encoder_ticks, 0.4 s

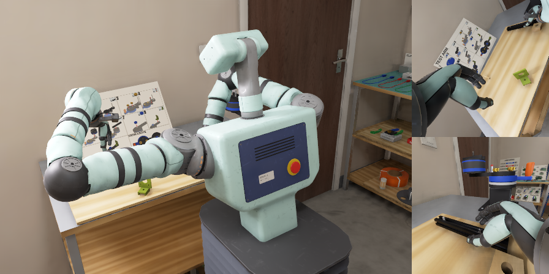R joints 125 10 -122 115 -147 125 4, 452 -75 38, 78 -6 -62, 7 -98 18, 36, tips 13 15 105, 20 63 105, 5 64 105. L joints 117 134 -84 135 136 -78 25, 341 360 229, 0 -1 -100, -91 42 0, 32, tips 12 -17 105, 20 -62 106, 6 -62 105. Torso joints 191. Base. Camera -696 574 692, 80 -44 -41, -50 -86 -5
3470,2162,658,3351,376,3473,2093,36,13,15,105,20,63,105,5,64,105,3385,3572,1092,3583,3601,1161,2328,32,12,-17,105,20,-62,106,6,-62,105,191,0,0,2048

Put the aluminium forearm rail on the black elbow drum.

3494,2271,728,3337,499,3399,1912,36,13,15,105,20,63,105,5,64,105,3385,3570,1092,3583,3600,1161,2329,33,12,-16,105,20,-62,106,5,-62,105,191,0,0,2048
